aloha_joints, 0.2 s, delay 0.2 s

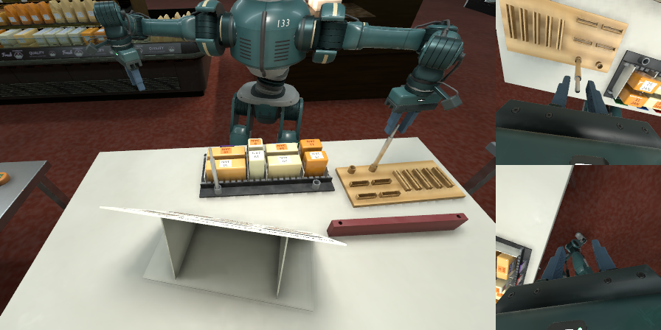R joints 116 95 -94 122 -80 109 -115, 300 -421 231, 0 1 -100, -59 -81 -1, 49. L joints 103 88 -92 113 95 -100 43, 356 429 194, -1 0 -100, 29 -96 -1, 30. Torso joints 417. Base. Camera 947 125 595, -67 -16 -73, -21 98 -2
[1.801, 1.530, -1.609, 1.970, 1.654, -1.751, 0.746, 0.27, 2.025, 1.665, -1.649, 2.130, -1.396, 1.905, -2.013, 0.44, 0.417, 0.000, 0.000, 0.000]

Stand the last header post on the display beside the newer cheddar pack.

[1.707, 1.554, -1.662, 1.994, 1.589, -1.613, 0.736, 0.27, 2.025, 1.666, -1.649, 2.130, -1.396, 1.905, -2.013, 0.44, 0.417, 0.000, 0.000, 0.000]
